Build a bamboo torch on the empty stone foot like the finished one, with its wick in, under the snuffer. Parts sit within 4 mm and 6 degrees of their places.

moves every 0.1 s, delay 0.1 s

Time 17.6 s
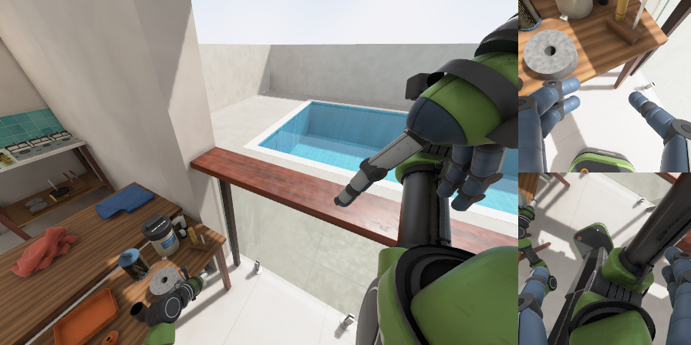C535 R547538295499600507600500503126t500425646i512574647m488574647e596545341 L428702336470577556588500547055t500536646i512465646m488465646e448662213 E480536

B510474501
B509478500
B507482500
B505487500
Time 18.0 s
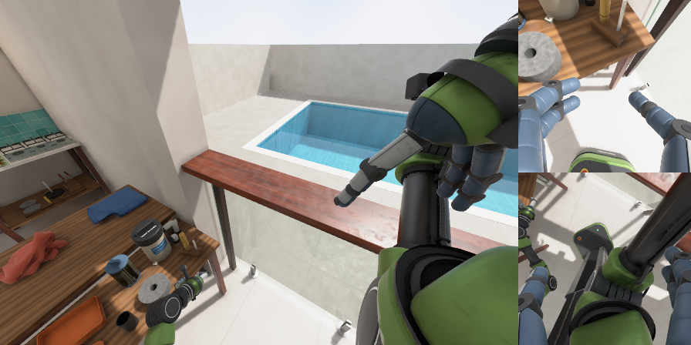C535 R547538295499600508600500503126t500425646i512574647m488574647e595545341 L429702336470577556588500547055t500536646i512465646m488465646e447662212 E480536

B503491501
B502495500
hold
hold
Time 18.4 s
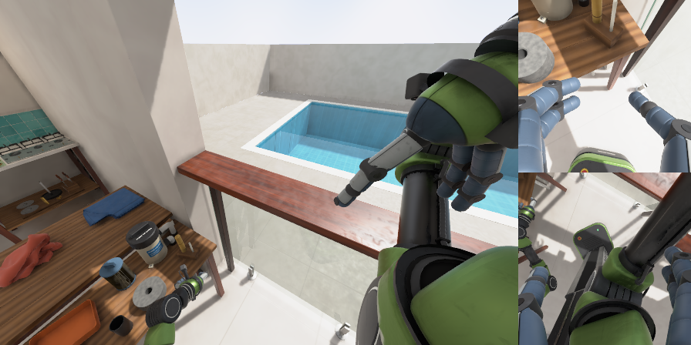C535 R547538295499600507600500503126t500425646i512574647m488574647e595545340 L428702336470577556588500547055t500536646i512465646m488465646e447662212 E480536

hold
hold
hold
E502501
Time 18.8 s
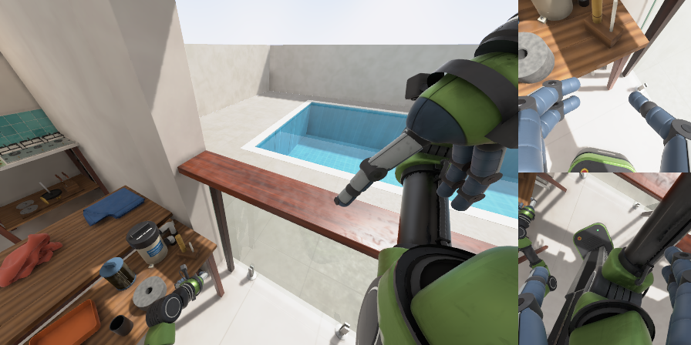C535 R548538295500600508600500503126t500425646i512574647m488574647e596546341 L429702337470577556588500547055t500536646i512465646m488465646e447662212 E480536

E516506
E543515
E578527
E610538
